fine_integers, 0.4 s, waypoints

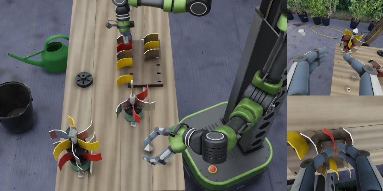R 415 -400 98, -11 -7 -99, -36 -93 11, 13, tips 0 -15 146, 12 16 147, -12 15 147. L 622 302 373, 78 -28 -56, -34 -94 0, 40, tips 0 29 145, 12 -28 147, -12 -28 147. Base. Camera 873 844 1543, -23 -52 -82, -91 41 -1
41474,-40013,9825,29900,-5729,-1436,1287,0,-1472,14585,1152,1557,14694,-1151,1493,14679,62224,30215,37339,26014,-4539,13777,3993,0,2866,14538,1151,-2844,14660,-1151,-2830,14692,0,0,0

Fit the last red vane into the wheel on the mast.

41456,-40069,7686,29851,-5851,-1327,0,0,-550,14591,1152,602,14709,-1152,565,14690,62227,30199,37340,26013,-4537,13776,3950,0,2801,14515,1151,-2839,14655,-1151,-2772,14707,-4,-5,-1
